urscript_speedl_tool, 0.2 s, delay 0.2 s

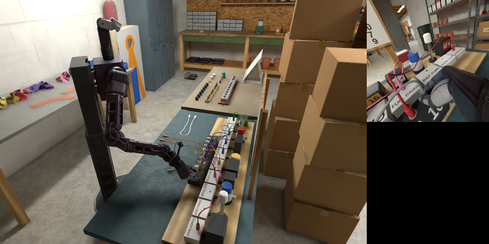R 52 772 822, 78 60 20, 18 8 -98, 4, tips 14 26 104, 13 47 105, 6 38 53, -8 36 47, -19 35 43. Base. Camera 838, -1 50 87, 100 2 0

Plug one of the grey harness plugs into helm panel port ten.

speedl(in_tool([0.000, 0.000, 0.000, 0.00, 0.00, 0.00]), a=5)
rq_move(255)
set_thumb([-0.005, -0.006, 0.004])
set_index([0.000, 0.000, 0.000])
set_middle([0.000, 0.000, 0.000])
set_ring([0.000, 0.000, 0.000])
set_little([0.000, 0.000, 0.000])
set_base([0.000, 0.000, 0.00])
